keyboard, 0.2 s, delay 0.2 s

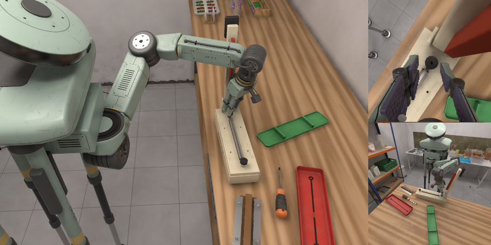R 168 768 917, -17 96 22, 80 0 60, 34. Base. Camera 889, -1 68 73, 100 1 0

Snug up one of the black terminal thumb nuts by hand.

> f4 w2
